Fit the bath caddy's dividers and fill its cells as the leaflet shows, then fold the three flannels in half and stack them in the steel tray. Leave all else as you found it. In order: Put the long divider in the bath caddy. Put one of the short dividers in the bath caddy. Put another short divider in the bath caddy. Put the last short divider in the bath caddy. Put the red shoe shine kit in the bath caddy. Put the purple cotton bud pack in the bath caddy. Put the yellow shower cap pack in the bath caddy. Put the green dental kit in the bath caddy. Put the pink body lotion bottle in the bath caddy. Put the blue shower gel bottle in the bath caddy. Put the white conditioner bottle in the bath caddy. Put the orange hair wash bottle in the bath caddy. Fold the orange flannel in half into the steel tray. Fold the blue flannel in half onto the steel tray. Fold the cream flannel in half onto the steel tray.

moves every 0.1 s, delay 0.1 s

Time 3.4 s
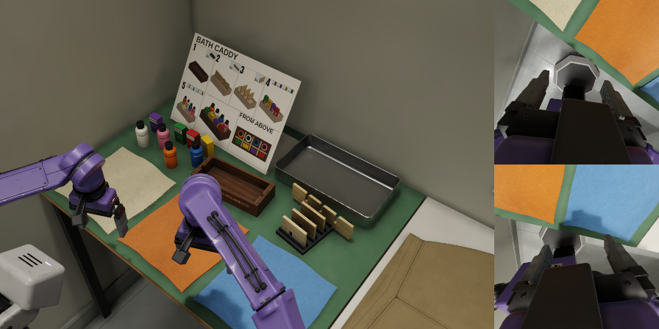C545 R477727401500600500597500474094e519707337 L413736432500600500596500473094e335700406

hold
R500498500 L500498500
R500494500e500494500 L500494500e500494500
R500488500e500488500 L500488500e500488500
R500482500e501482500 L500482500e499481500
R500477500e500477500 L500477499e500477500
R500472500e498473500 L500472500e501474499
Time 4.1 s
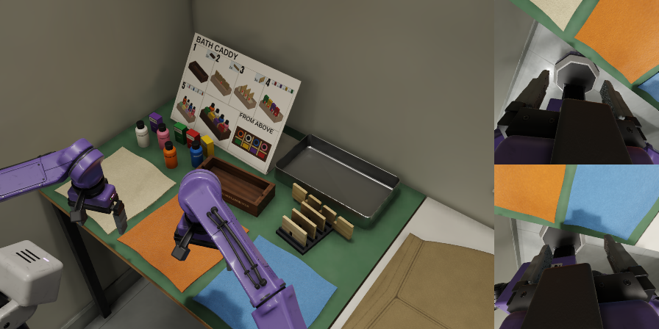C545 R477723401500600500597500474094e519703337 L413732432500600500596500473094e335696406

R500470500e497472499 L500470500e501474498
R500472499e498474499 L500472500e501475499
R500475499e499476500 L500475500e500476500
R500476500e500476500 L500476500e500476500
R500475500e500475500 L500475500e500476500
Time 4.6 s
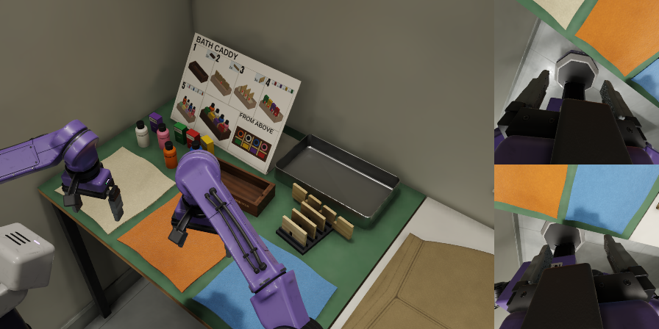C545 R477710400500600500597500474094e518691336 L413719432500600500596500473094e336685405

R499476500e500476500 L500476500e499476500
R499476500e500476500 L500476500e500476500
R500477500e501477500 L500478500e499476500
R500477500e501476500 L500476500e499476500
R500475500e500475500 L500474500e500475500
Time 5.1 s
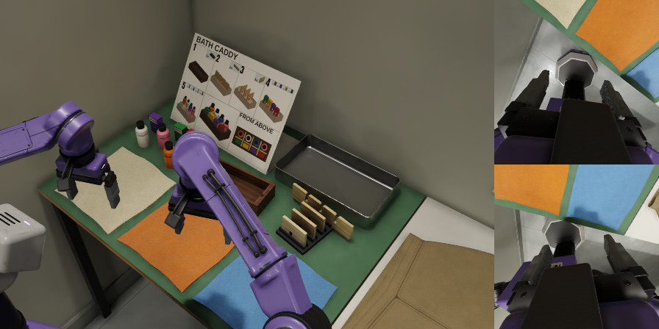C545 R477699401500600500597500474094e518680336 L413708432500600500596500473094e336674405

R500475500e500475500 L499474500e500475500
R500475500e500476500 L500476500e500475500
R500476500e501476500 L500477500e499476500
R500476500e500476500 L500476500e500476500
R500476500e500476500 L500475500e500476500
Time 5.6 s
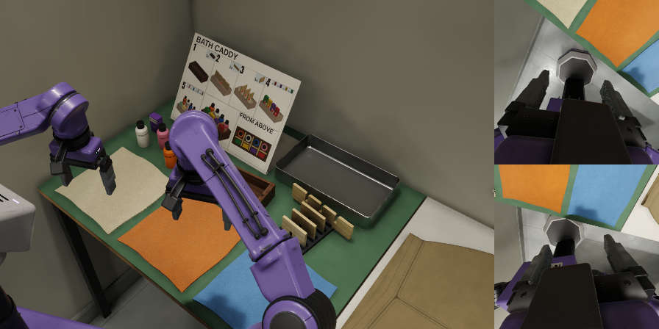C545 R477688401500600500597500474094e518669336 L413697432500600500596500473094e336662405

R500476500e500476500 L500476500e500476500
R500479500e502478500 L500479499e499477501
R500485500e504482501 L500485500e498481502
R500492500e503490501 L500492500e498488502
L500497500
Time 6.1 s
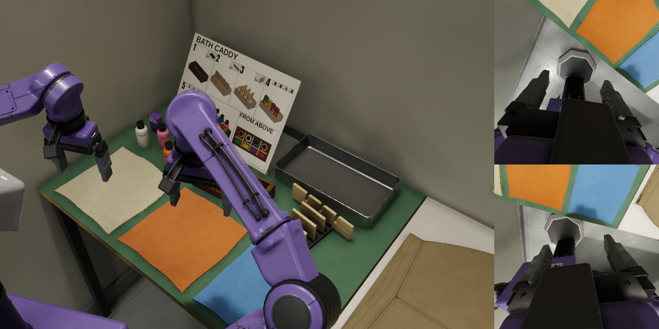C545 R477678401500600500597500474094e518658336 L413687432500600500596500473094e336651406

R500499500
hold
hold
hold
R500500500500499500497
R500502500500496500500 L499502500500496500500
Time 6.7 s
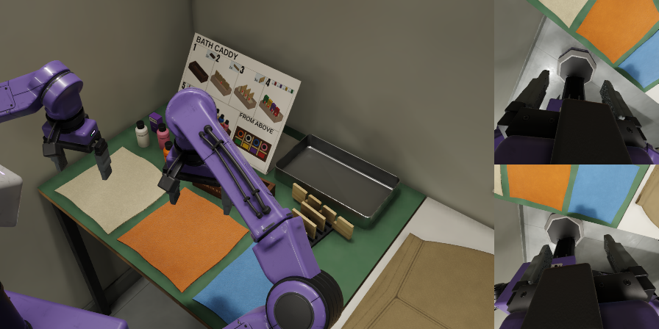C545 R477677400500600500597500474094e519657337 L413686432500600500596500473094e335650406

R501505501500493500493 L499504500500492500496
R501508501500488500500 L498507500500487500500
R501510501500485500494 L498508501500483500497
R501511501500482500500 L498509501500481500500
R502512502500482500494 L498509501500481500497
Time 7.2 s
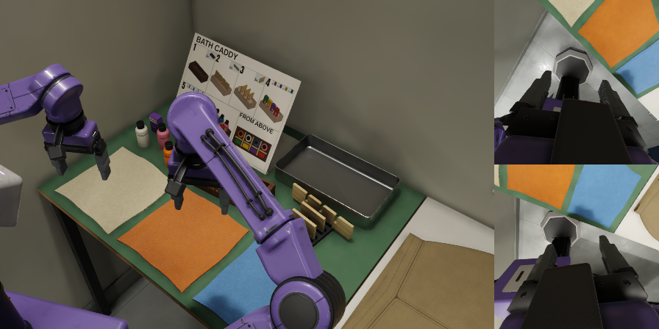C545 R478680401500600500599500487078e521660338 L412688432500600500599500488087e334651406

R502512501500482500500 L497509500500481500500
R502512501500482500494e509514507 L497510500500481500497
R502512501500482500500 L498510500500481500500
R502512502500482500494 L498509501500481500500
R502512502500482500500 L498509501500481500500
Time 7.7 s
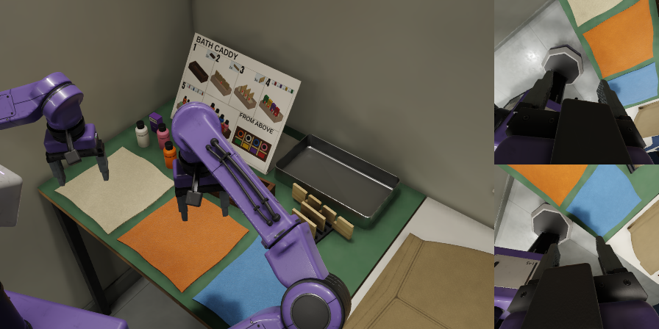C545 R478685401500600500599500517066e525665340 L411693433500600500598500519081e332652408

R501512501500481500494 L497509500500481500495
R501512501500482500500 L497510500500481500500
R502512501500482500494 L497510500500481500497
R502512501500482500500 L498510501500481500500
R502512502500482500494e505513506 L498510500500481500497
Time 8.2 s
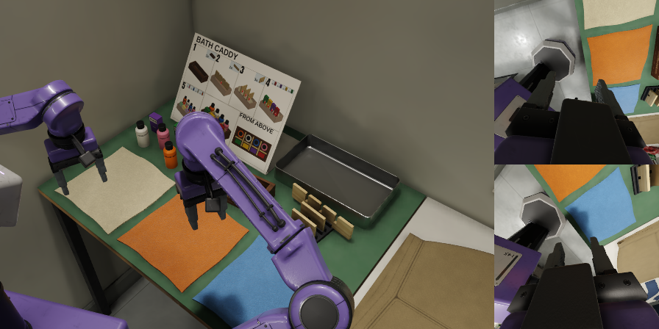C545 R479691402500600500589500545048e527671342 L410697433500600500588500548073e331654409

R501512501500482500500e505514507 L498509500500481500500
R502512501500482500494 L498509500500481500497
R502512501500482500500 L497509501500481500500
R502512501500482500494 L497510500500481500497
R501512502500482500500 L498509501500481500500
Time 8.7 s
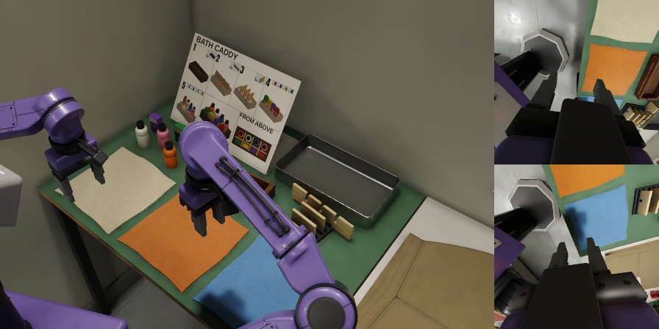C545 R480697403500600500573500569036e530677344 L409702433500600500569500572067e329655409

R501511502500482500494 L498509500500481500500
R502512501500482500500 L498509500500481500500
R502512501500483500500 L497510500500482500496
R501510501500485500500 L498508500500485500500
R501507501500489499500 L498506500500489500500
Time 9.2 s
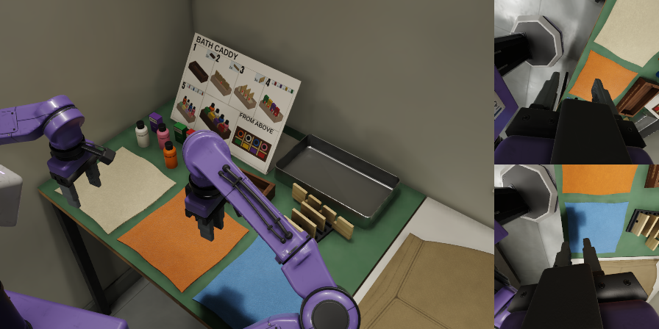C545 R481702403500600500550500587024e532682345 L408706433500600500544500590060e328656410

Re501506503
R500501500500498500497 L500501500500497500500
hold
hold
hold
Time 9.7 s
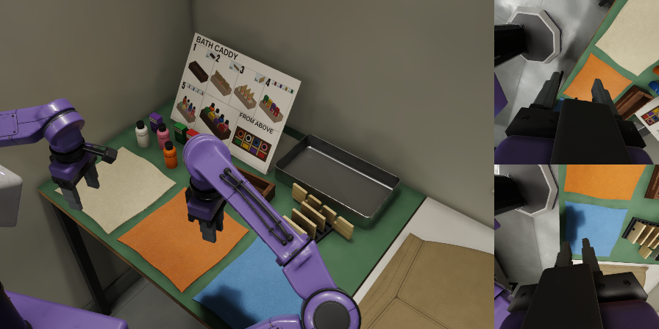C545 R481704404500600500541500591021e532684346 L408708433499600500534501594060e327657411

hold
hold
B503500497
B512500489
B524500478
R502502503 B536499466
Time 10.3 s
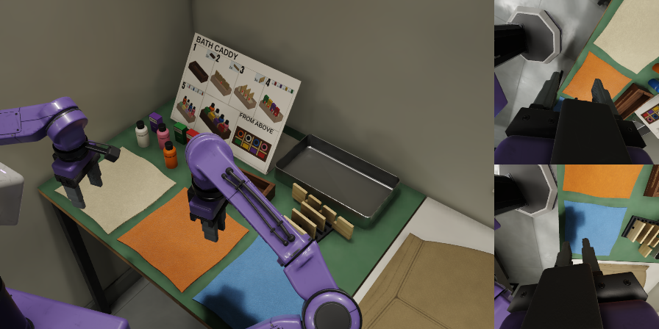C545 R483704404500600501543499590021e533684347 L410707435500600500536500593060e329657413

R503502503 L502502504500501500500 B547498456
B555497449
L502500501 B561497445
B564497442
B565497441
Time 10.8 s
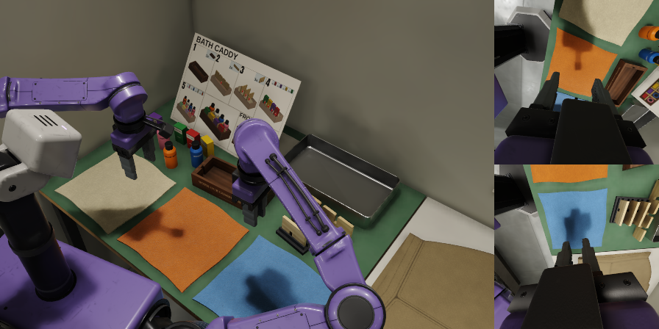C545 R506704415500600500558500581021e543684348 L440708459500600500553500585060e353657448

B562497443
B557497447
B549498455
B540498464
B528499475
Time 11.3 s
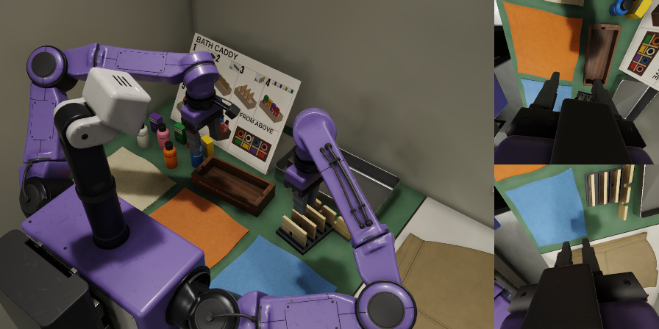C545 R532704422500600500573500569021e555684349 L476708478500600500568500573060e389657485

B515499487
R497499499 L497499498
hold
hold
L500500501500499500500
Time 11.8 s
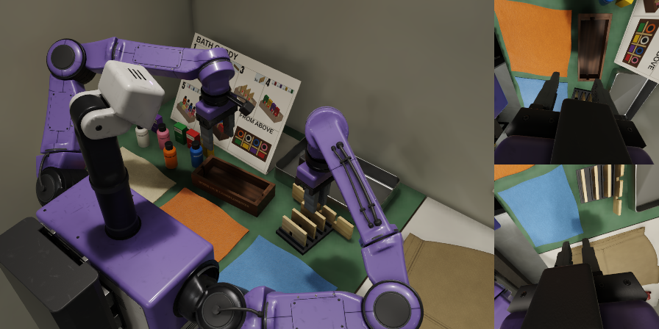C545 R536704422500600500575500566021e559684349 L481708480500600500571500571060e399657493

hold
hold
hold
R502506507 L494501507 B500500500
R506514517 L489502516500500500497
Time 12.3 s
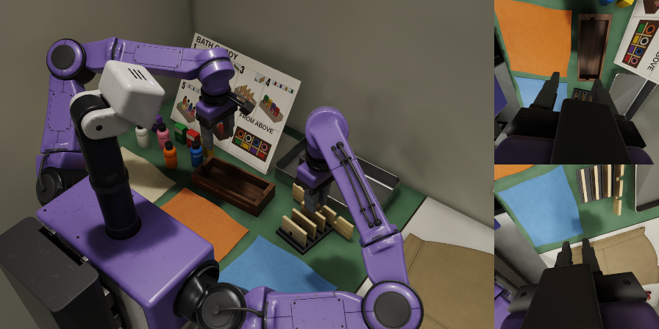C545 R536704422500600500575500566021e559684349 L482708480500600500570500571060e399657493

R510523529 L482503528500499500500
R512528536 L477504535
R513531540500499500500e506520530 L474504538
R513532540e504521534 L474504538500499500495
R514533540e503524532 L474504538
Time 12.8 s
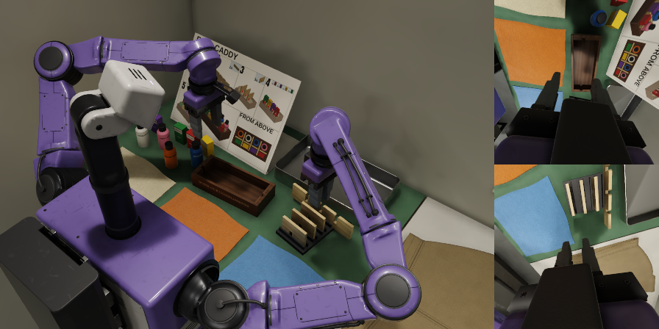C545 R541716437500600499575501567021e561689359 L473709494500600500569500572052e390660495

R514533540 L474505539
R513533538501499499500 L473507541500499501500
R512533536 L473508543500498501496
R510532530 L474510544
R508530524 L474511545501498500497
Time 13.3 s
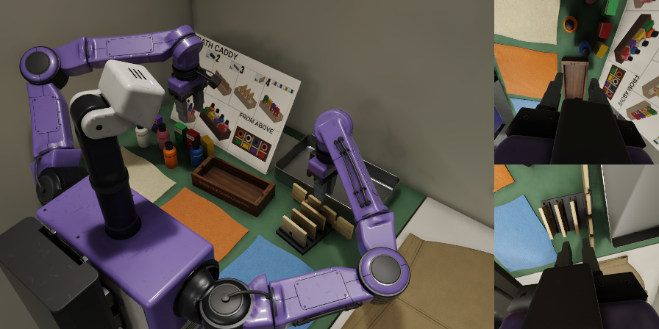C545 R548731454500600499574501567021e561699374 L461713513500600499568500573048e379665497

R506528518e498521513 L475513545501498500500
R504525515e497519512 L476514544
R502520511e498515507 L481512536500498501500
R502515508e498511505 L486509527
L493505514
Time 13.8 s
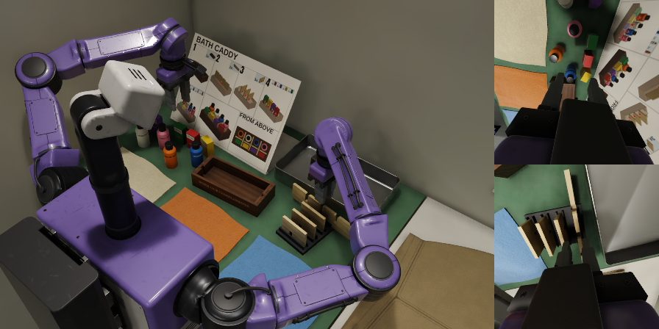C545 R550743462500600499574500567021e560707380 L450718532500600499566500575045e374670498

R501503501 L497501505501500500500
hold
hold
R500500500
R500501500
R500506500
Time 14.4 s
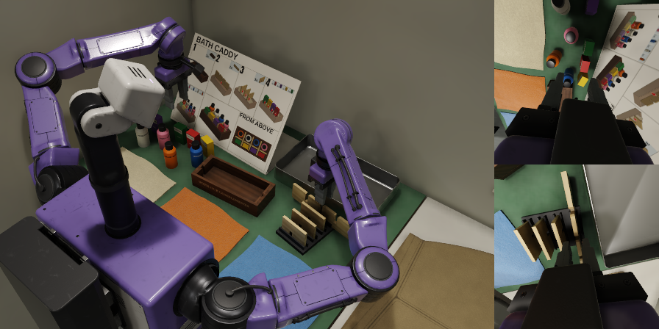C545 R550744462500600500574500567021e560708381 L449719535500600500566500575045e373670499

R500513499
R500521499 L500500500
R500526500
R500524500
R500518500e499514499
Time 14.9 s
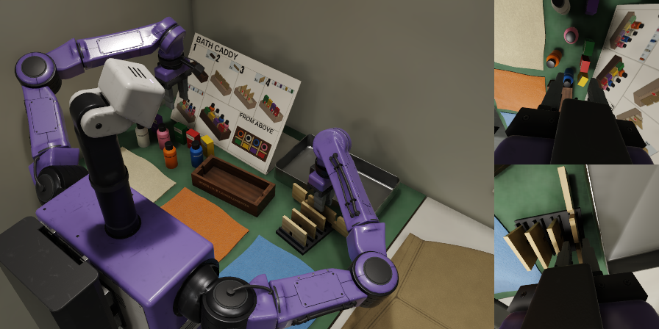C545 R550752462500600500574500567021e560712380 L449719535500600500566500575045e374670499

R500510500e500508498
Re500504499
hold
hold
hold
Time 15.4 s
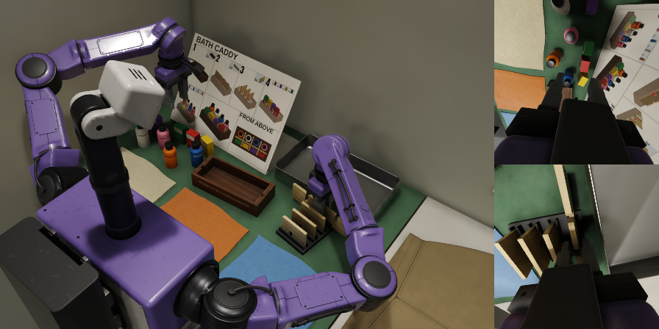C545 R550756462500600500574500567021e559715380 L449719535500600500566500575045e374671499

R500500500500500500479
hold
hold
hold
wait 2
R500492500
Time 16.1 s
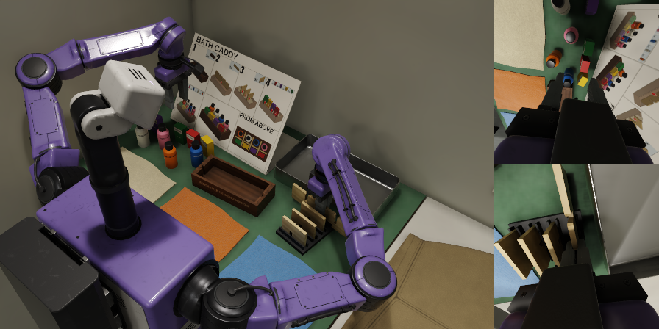C545 R550756462500600500574500567007e559715380 L449719535500600500566500575045e374671499

R500484500
R500473500
R500467500e500483504
R500463500e500480504
R497464501e500481505
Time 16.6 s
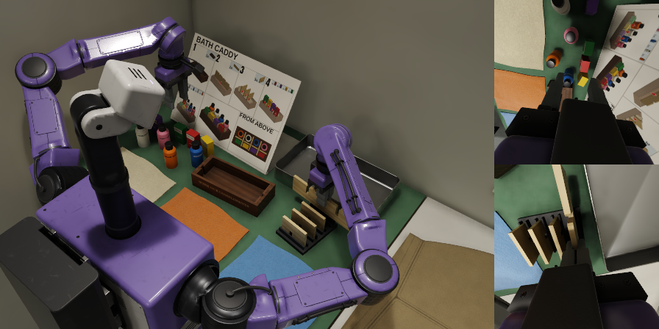C545 R550746462500600500574500567007e560710381 L449719535500600500566500575045e374671499

R487470504500499500500
R475477509500497500500
R464489513500495500500
R457497516500494500500e490495524
R454502518500494501500e488500527
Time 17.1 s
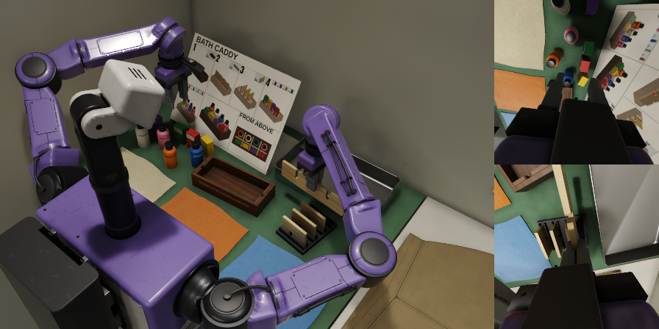C545 R541735466500600500571500570007e558702385 L449719535500600500566500575045e374670499

R453503518500494501500e487500526
R453502517500494501500e485501528
R453503517501494500500
R453502517501494500500
R453503517500494500500
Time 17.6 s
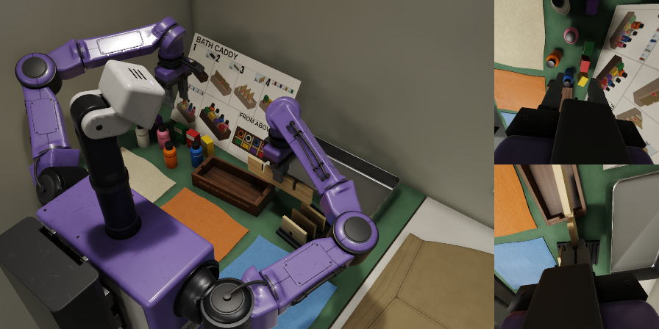C545 R519737474500600500564500577007e552702398 L449719535500600500566500575045e374671499

R453502518500494500500e476500530
R455503517500494501500
R463502514501495501500
R473501510
R485500505501498500500
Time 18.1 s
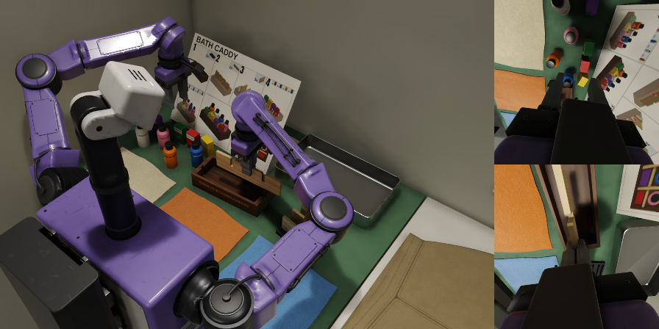C545 R499738482500600500557501582007e542701411 L449719535500600500566500575045e374671499

hold
R499500500
hold
hold
R496500503
R491501506
